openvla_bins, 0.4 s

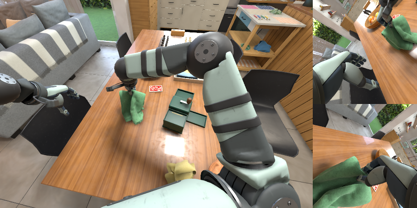R -139 -66 603, 1 64 77, -27 -74 61, 2, tips 13 26 105, 18 40 105, 3 40 106, -10 38 102. L -329 2 434, 0 62 78, 0 78 -62, 66, tips 12 0 104, 17 -78 105, 3 -79 105, -11 -79 102. Base. Head -15 52. Camera 1310, 0 -61 -79

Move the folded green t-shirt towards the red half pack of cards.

121 124 164 118 129 127 0 128 128 128 128 128 128 128 128 128 128 128 128 128 128 128 128 128 128 210 128 128 128 128 128 128 128 128 128 128 128 128 128 128 128 128 128
